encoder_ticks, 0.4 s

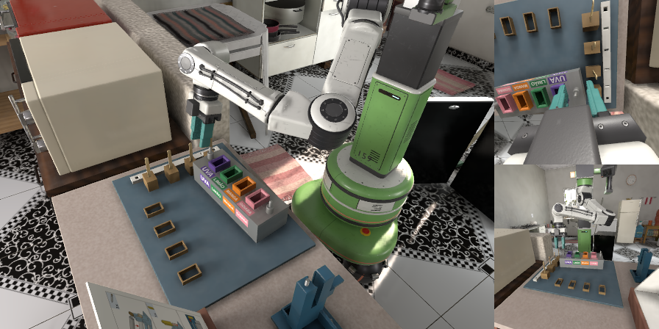R joints -32 65 85 111 -54 -101 -65, 748 -168 152, 24 3 -97, -11 -99 -6, 38. Torso joints 477. Base. Camera 1174 464 724, -52 -54 -66, -74 68 3
1682,2788,3011,3309,1435,898,1303,38,477,0,0,2048

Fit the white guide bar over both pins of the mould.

1883,2837,2966,3046,1324,895,1366,38,476,0,0,2048
